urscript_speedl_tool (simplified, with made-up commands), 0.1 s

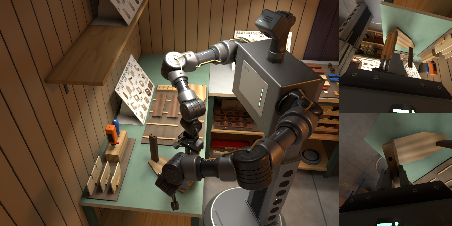R 64 1052 923, 0 100 0, -78 0 63, 18. L -3 982 733, 11 79 60, -98 0 18, 0. Base. Camera 1264, -2 65 76, 100 3 0

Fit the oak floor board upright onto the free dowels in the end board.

right: speedl(in_tool([-0.002, 0.002, 0.013, 0.00, 0.00, 0.00]), a=5)
right: rq_move(255)
left: speedl(in_tool([0.000, 0.000, 0.000, 0.00, 0.00, 0.00]), a=5)
left: rq_move(255)
set_base([0.000, 0.000, 0.00])
